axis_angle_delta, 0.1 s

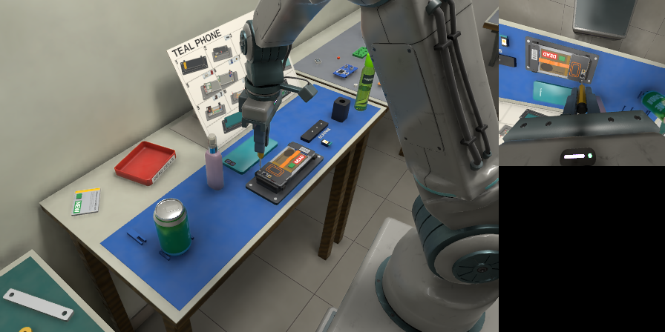R 447 -115 854, 0 1 -100, -23 97 1, 14. Base. Camera 120 431 1359, 41 -62 -67, -84 -55 0

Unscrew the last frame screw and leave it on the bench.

position: 0.0 0.1 0.0; rotation: 0.00 0.02 -1.00 31.4; gripper: 0.0
base: 0.0 0.0 0.0
